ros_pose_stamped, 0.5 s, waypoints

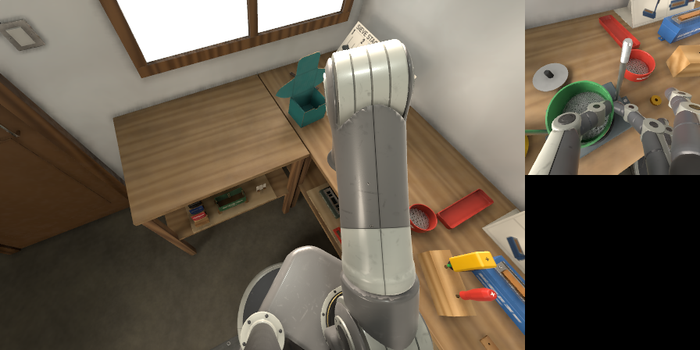R 535 -6 100, 31 -64 -71, -90 -43 -1, 0, tips 0 -11 175, 30 96 176, 0 8 177, -30 94 176. Base. Camera -4 190 875, 41 24 -88, 51 -86 0
pose: {position: {x: 0.5349, y: -0.0057, z: 0.0999}, orientation: {x: 0.780, y: -0.494, z: 0.326, w: 0.202}}
gripper: {position: 0.0000}
thumb: {thumb_x: 0.0000, thumb_y: -0.0111, thumb_z: 0.1749}
index: {index_x: 0.0303, index_y: 0.0957, index_z: 0.1758}
middle: {middle_x: 0.0000, middle_y: 0.0078, middle_z: 0.1772}
ring: {ring_x: -0.0303, ring_y: 0.0943, ring_z: 0.1764}
base: {forward: 0.0000, left: 0.0000, turn_left: 0.000}

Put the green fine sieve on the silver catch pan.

pose: {position: {x: 0.5351, y: -0.0054, z: 0.1066}, orientation: {x: 0.780, y: -0.494, z: 0.327, w: 0.201}}
gripper: {position: 0.0079}
thumb: {thumb_x: 0.0000, thumb_y: -0.0188, thumb_z: 0.1751}
index: {index_x: 0.0303, index_y: 0.0996, index_z: 0.1738}
middle: {middle_x: 0.0000, middle_y: 0.0161, middle_z: 0.1775}
ring: {ring_x: -0.0303, ring_y: 0.0988, ring_z: 0.1743}
base: {forward: 0.0001, left: 0.0000, turn_left: 0.000}
